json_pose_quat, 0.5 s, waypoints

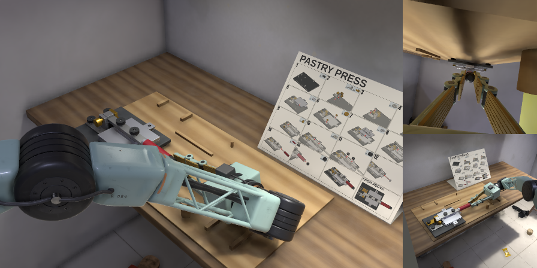R 971 -177 69, 1 98 -19, -100 1 -1, 24. Base. Camera 382 -864 844, 56 57 -60, 71 -70 0
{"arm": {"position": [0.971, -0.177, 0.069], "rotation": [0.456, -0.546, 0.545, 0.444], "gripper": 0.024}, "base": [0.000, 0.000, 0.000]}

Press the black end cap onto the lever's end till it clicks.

{"arm": {"position": [0.972, -0.180, 0.070], "rotation": [0.457, -0.543, 0.549, 0.442], "gripper": 0.000}, "base": [0.000, 0.000, 0.001]}
